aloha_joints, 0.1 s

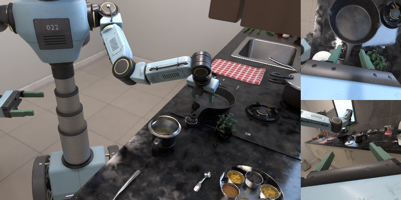R joints 26 58 -57 117 -23 29 -107, 353 -76 1020, 18 98 1, 98 -18 -1, 110. L joints 60 2 54 73 -75 -102 66, 412 576 1006, -32 34 -88, 74 67 -1, 55. Torso joints 346. Camera 1191 133 1539, -81 22 -54, 24 97 4
[1.053, 0.043, 0.943, 1.279, -1.317, -1.785, 1.155, 0.50, 0.447, 1.004, -0.989, 2.042, -0.399, 0.500, -1.863, 1.00, 0.346]

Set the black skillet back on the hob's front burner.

[1.096, 0.033, 0.963, 1.282, -1.371, -1.782, 1.131, 0.50, 0.447, 1.004, -0.989, 2.042, -0.399, 0.500, -1.863, 1.00, 0.346]
